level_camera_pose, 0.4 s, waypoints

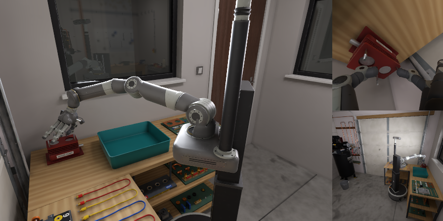R -654 578 1083, -38 92 -10, -23 -20 -95, 44, tips 0 -35 158, 30 125 157, 0 33 160, -30 124 158. Base. Camera 753, 0 35 94, 100 0 0
R337645521462592490477480405044t500500500i500500500m500500500r500500500 B500500500

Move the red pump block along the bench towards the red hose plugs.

R337656521462592490476480405044t500499500r500502498
